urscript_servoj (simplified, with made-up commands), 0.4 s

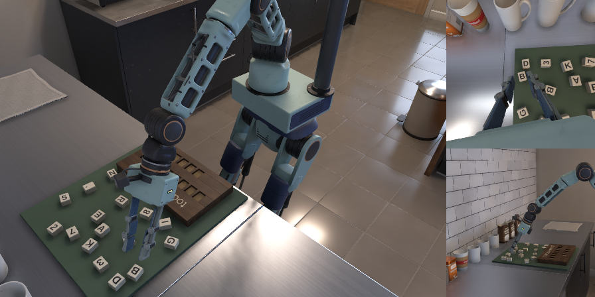R joints -32 43 -15 91 31 19 -25, 673 247 101, 47 19 -86, 36 -93 0, 33. Torso joints 396. Base. Camera 842 745 806, -49 -59 -65, -77 63 1
servoj([-0.5510, 0.7534, -0.2672, 1.5802, 0.5379, 0.3320, -0.4355])
rq_move(193)
set_torso([0.396])
set_base([0.000, 0.000, 0.0000])

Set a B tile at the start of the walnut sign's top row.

servoj([-0.4872, 0.8410, -0.1888, 1.5178, 0.5361, 0.2751, -0.4754])
